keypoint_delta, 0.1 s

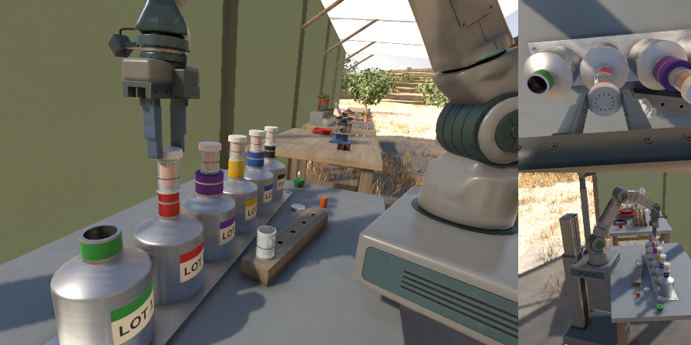R -135 87 418, 0 100 0, 35 0 94, 42. Base. Camera 338, 2 27 96, 100 -6 0

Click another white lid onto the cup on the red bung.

R500508500504500511495500488 B500500500
